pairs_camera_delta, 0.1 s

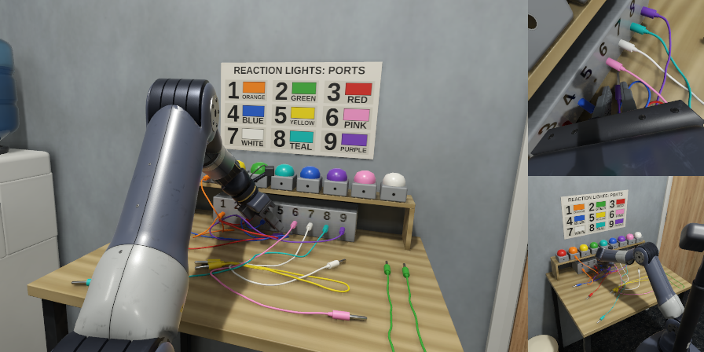R 33 134 948, 60 69 41, 46 12 -88, 19. Base. Camera 1175, 3 -98 -20

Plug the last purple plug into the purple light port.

position x=-1 y=+10 z=+2 rotation rx=-0.9 ry=+0.1 rz=-0.8
